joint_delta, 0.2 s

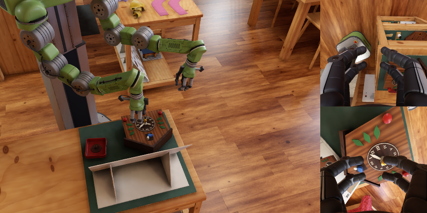R joints -20 16 41 64 105 165 2, 554 -21 148, 5 3 -100, -55 83 0, 33, tips 19 -25 130, 18 25 130, -18 24 131, -18 -24 130. L joints 18 18 69 15 129 149 -108, 550 310 143, -14 -21 -97, 85 -52 -1, 27, tips 18 21 147, 18 -22 146, -18 -22 146, -18 22 146. Torso joints 685. Base. Camera 1288 -716 1277, -45 53 -72, 74 68 3

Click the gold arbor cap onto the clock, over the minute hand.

R527430593471498501472500t500500500i500500500m500500500r500500500 L501502496501501498501499t500500499i500501500m500500500r500499500 B500500500
